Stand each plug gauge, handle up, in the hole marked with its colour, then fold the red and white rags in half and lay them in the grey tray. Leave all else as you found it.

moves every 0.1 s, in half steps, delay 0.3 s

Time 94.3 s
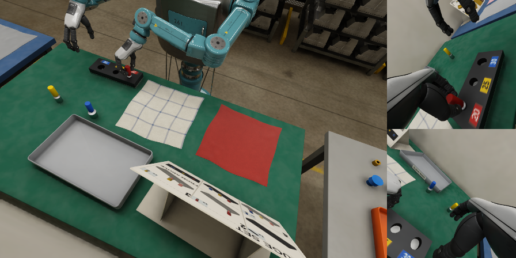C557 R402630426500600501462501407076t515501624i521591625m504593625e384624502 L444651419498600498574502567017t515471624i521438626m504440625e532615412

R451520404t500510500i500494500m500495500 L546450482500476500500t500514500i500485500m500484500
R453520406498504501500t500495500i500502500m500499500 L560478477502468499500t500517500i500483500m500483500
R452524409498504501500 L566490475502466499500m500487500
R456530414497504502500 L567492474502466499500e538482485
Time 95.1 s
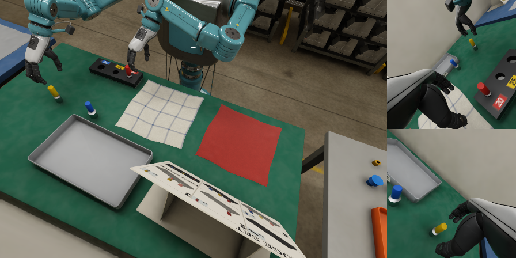C557 R381640388501600501457501410062t515509625i521585626m504586625e395620477 L462636412499600498549502587062t515492624i521415626m504415625e541602406

L550494481502474499500e530466498
R500500500 L535496487500482497500e520470500
L517498493500492497500e508480501
Le503492500
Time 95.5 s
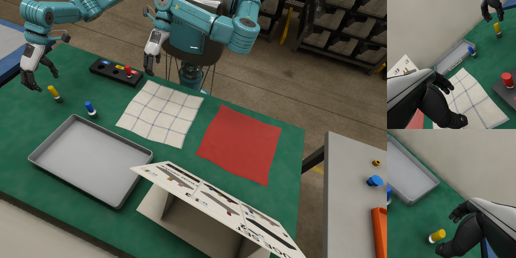C557 R379642384500600500456500410063t515508625i521585626m504586625e398619473 L475635407499600500529500596063t515492624i521415626m504415625e550592404

hold
L500500500500500500500
hold
L500500500
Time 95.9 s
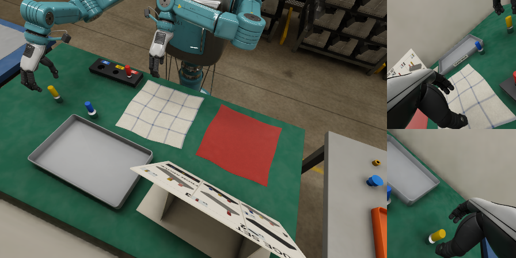C557 R379642384500600500456500410063t515508625i521585626m504586625e398619473 L479634405500600500521500598063t515492624i521415626m504415625e553588404

R500508500t500505500i500495500m500494500
R500520500t500511500i500489500m500489500
R498536501502502499500t500512500i500489500m500488500
R497548500t500511500i500488500m500488500
R499546498t500510500i500487500m500488500
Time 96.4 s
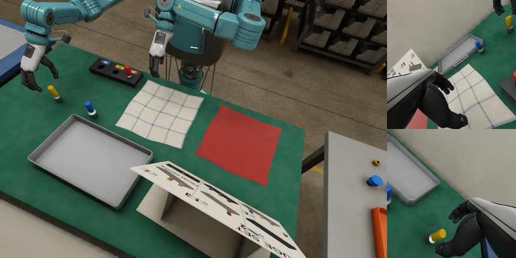C557 R379643384500600500456500410057t515510625i521583626m504583625e398620473 L479634406500600500521500598063t515492624i521415626m504415625e553588404

R500538500t500510500i500487500m500488500
R501524502t500511500i500493500
R501512502t500507500i500494500m500494500
R500502500t500504500i500498500
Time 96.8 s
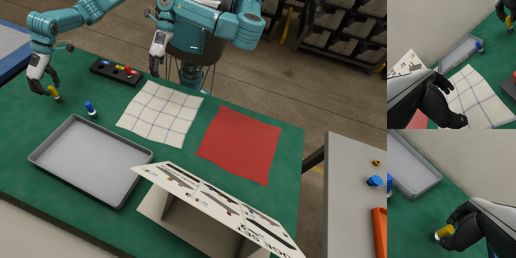C557 R379652384500600501455501411027t515524625i521566626m504567626e398623474 L479634406500600500521500598063t515492624i521415626m504415625e553588404

Rt500505498i500493498m500498499
Rt501516494i499488495m500495497
Rt502522492i499485494m500494497
Rt502519493i499487495
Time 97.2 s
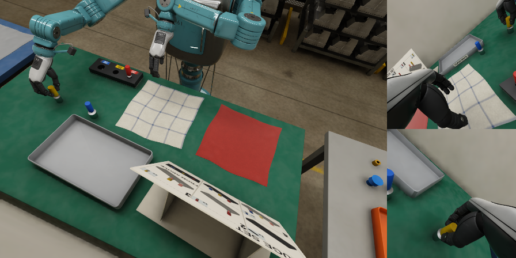C557 R379654384500600500455501411016t515530625i521561626m504560626e398625475 L479634406500600500521500598063t515492624i521415626m504415625e553588404

R500488500t502521493i499485495m501493498
R500466500m501493497
R506442505
R519426516500498500500
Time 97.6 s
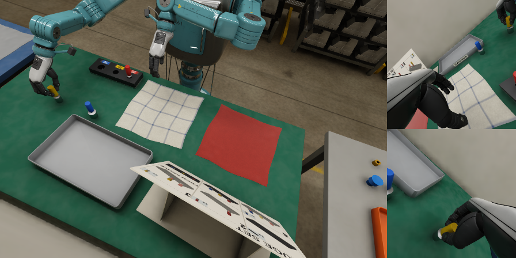C557 R379654384500600501455501411013t515532624i521560625m504560625e398625475 L479634406500600500521500598063t515492624i521415626m504415625e553588404

R538436532500496500500t503518494i499487495m500494497
R562466552500494500500t502517495m500495498
R575492564500492500500t502516495i499488496
R580500568502492499500i499489496
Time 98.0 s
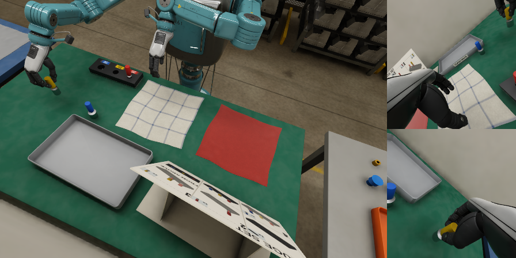C557 R382642386500600500456500410013t515532624i521560626m504559625e397622474 L479634406500600500521500598063t515492624i521415626m504415625e553588404

R580500568502492499500t502516495
R580500568502492499500t502515495
R580500568502492499500m500496498
R580502568502492499500
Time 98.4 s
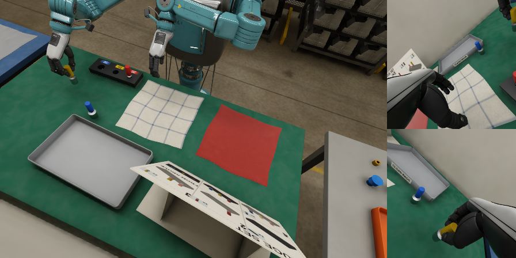C557 R397640399500600500461500408013t515532624i522560626m504559625e393626483 L479634406500600500521500598063t515492624i521415626m504415625e553588404

R580506568502492499500
R578510565502492499500e494506519
R567514556503492498500t503516495m500495498e488494518
R550516543503494498500e489492515
